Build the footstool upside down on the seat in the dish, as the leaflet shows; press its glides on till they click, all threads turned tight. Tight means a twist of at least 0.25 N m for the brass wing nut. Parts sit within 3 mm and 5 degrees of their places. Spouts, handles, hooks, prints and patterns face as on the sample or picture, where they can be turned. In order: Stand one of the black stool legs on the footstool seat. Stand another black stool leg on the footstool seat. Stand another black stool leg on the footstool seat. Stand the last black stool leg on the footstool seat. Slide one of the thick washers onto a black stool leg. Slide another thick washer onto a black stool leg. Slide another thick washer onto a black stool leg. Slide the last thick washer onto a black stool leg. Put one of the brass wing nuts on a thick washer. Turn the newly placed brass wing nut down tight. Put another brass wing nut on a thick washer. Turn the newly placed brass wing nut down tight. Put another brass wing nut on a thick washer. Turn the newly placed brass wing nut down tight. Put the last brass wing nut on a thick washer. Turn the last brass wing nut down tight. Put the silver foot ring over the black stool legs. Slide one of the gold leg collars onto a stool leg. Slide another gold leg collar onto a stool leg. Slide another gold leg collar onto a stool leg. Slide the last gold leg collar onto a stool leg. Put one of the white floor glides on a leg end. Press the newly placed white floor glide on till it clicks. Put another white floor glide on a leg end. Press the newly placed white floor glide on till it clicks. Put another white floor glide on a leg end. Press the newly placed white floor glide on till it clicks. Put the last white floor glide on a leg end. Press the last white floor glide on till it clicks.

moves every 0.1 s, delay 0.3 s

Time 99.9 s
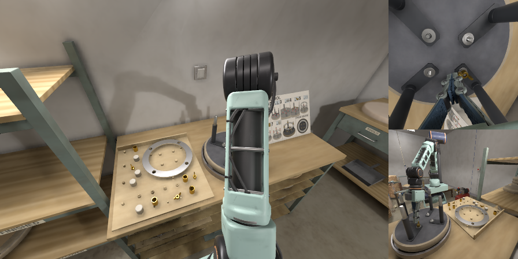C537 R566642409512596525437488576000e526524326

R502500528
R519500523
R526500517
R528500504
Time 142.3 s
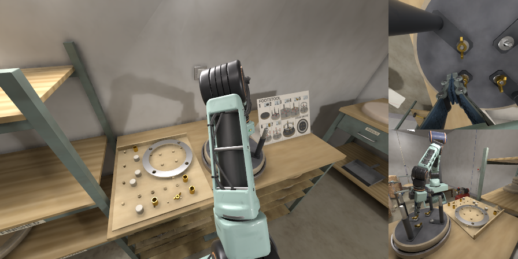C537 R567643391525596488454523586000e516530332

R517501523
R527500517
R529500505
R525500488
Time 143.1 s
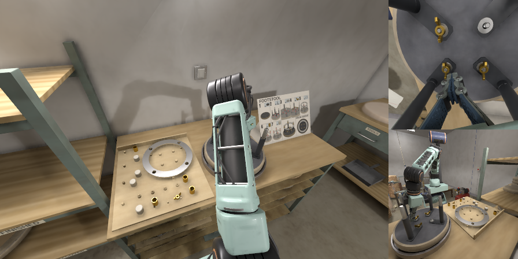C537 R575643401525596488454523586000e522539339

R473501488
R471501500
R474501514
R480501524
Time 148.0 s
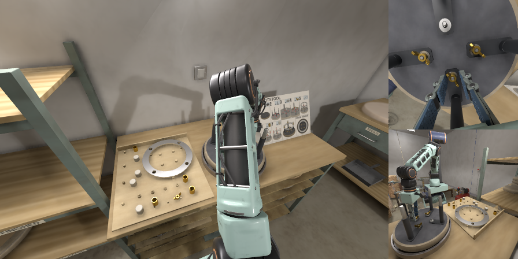C537 R570644397505600497532501595032e523533334

R493466502500491499500
R485458505500484499521
R470459507500477500500
R458466508500471500500
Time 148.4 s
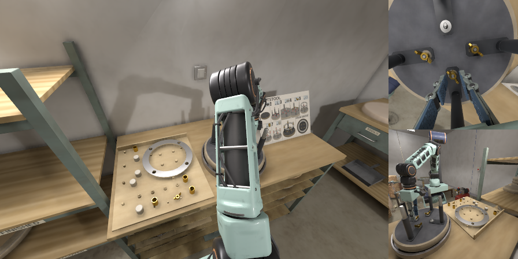C537 R570639397505600497531501595032e522531332

R450477503500468499500
R448487497500468499500
R450495488500467499500
R456501481499468500500
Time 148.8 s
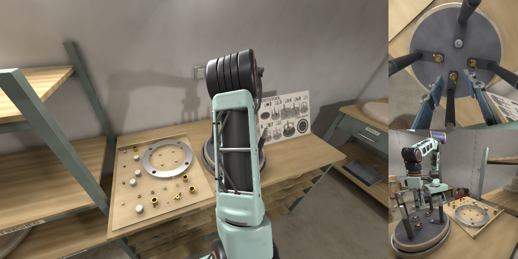C537 R561624399506600499504500600049e519523324

R460506475500468500500
R465509471500468500500
R468512467500467500500
R471513467500468500500
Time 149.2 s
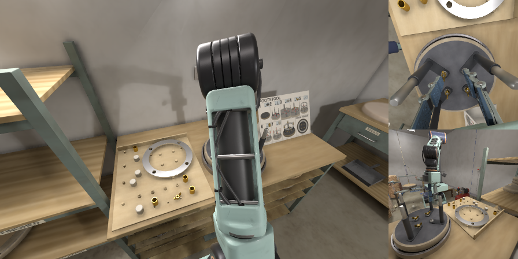C537 R537619395507600503451501587053e514516313

R473514467500469500500
R473515465500468500500
R475517464500468500500
R475517464500468500500
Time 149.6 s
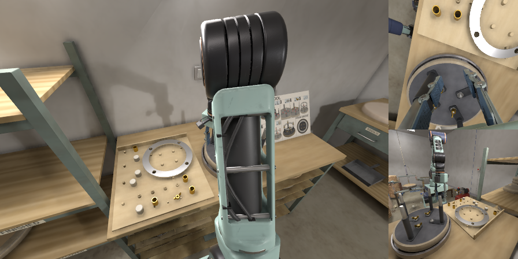C537 R525623384506600507419501559053e514510301

R473519463500467500500
R472519464500468500500
R470521463500468501500
R467522463500469501500
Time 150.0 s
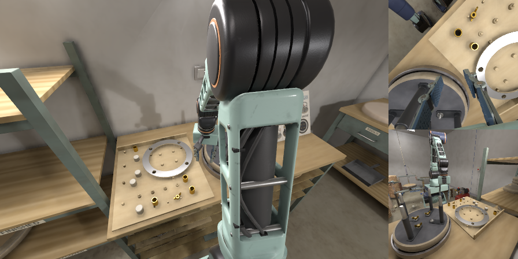C537 R513630369502600509401501514053e516506292

R466522466499472500500
R466521471499475500500
R471518479500481501500
R476514484500487501500
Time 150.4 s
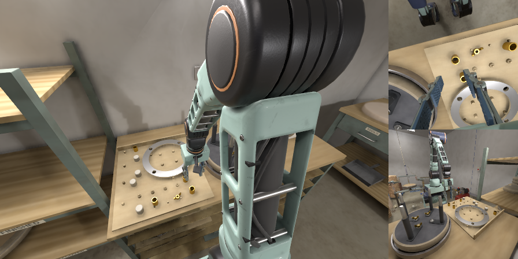C537 R500639352497599510406501465053e516505287

R483509490500492501500
R490506495
R495503498499499501500
hold
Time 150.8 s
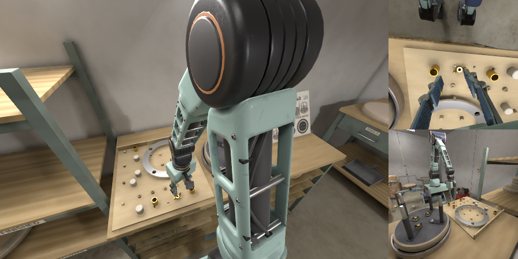C537 R485648340494599508424501435053e511506290

R500500500500500500500
hold
hold
R499506501
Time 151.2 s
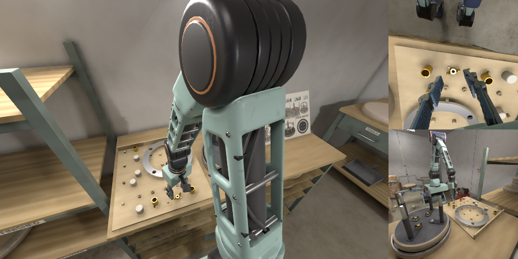C537 R482650339493599507427500432053e510507291

R498513501500499500500
R498516501
R500515500
R501511500
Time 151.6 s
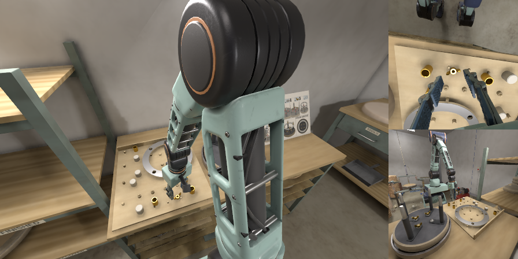C537 R482651339493599508427500432053e510507292

R500508500
R500504500
hold
hold
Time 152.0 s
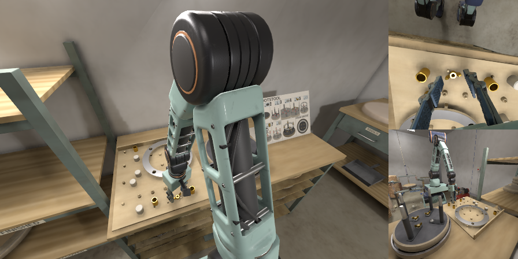C537 R482657339493599508427500431053e507509298

R500499500500500500460
R500500500500500500460
R500500500500500500460
R500500500500500500460
